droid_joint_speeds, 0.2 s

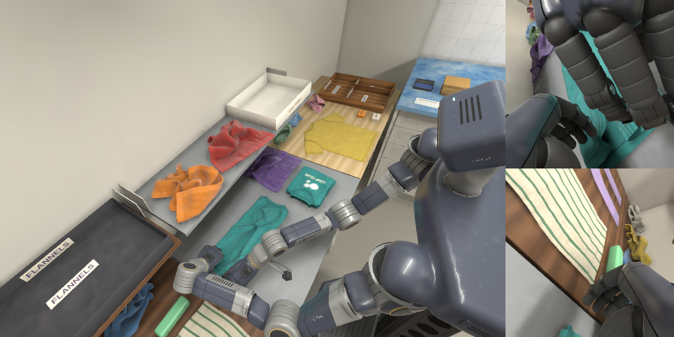R joints -45 50 -18 50 9 -53 -30, 483 302 64, 44 -3 -90, 14 99 3, 40, tips 15 20 125, 21 74 126, 4 74 125, -13 75 122, -28 77 109. L joints 38 55 -37 46 70 -87 -109, 604 302 53, 31 -1 -95, 3 100 0, 39, tips 15 -20 124, 21 -74 125, 4 -74 125, -12 -74 122, -28 -77 110. Torso joints 580. Base. Camera 190 519 978, 43 -56 -71, -84 -54 -8

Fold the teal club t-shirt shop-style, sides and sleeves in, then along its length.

[-0.03, -0.02, -0.02, 0.06, -0.06, -0.04, 0.06, 0.58, 0.000, 0.000, 0.000, 0.000, 0.000, 0.000, 0.000, 0.000, 0.000, 0.000, 0.000, 0.000, 0.000, 0.000, 0.000, 0.07, -0.05, 0.00, 0.14, 0.00, -0.04, 0.03, 0.59, 0.000, 0.000, 0.000, 0.000, 0.000, 0.000, 0.000, 0.000, 0.000, 0.000, 0.000, 0.000, 0.000, 0.000, 0.000, 0.000, 0.161, -0.059, 0.00]
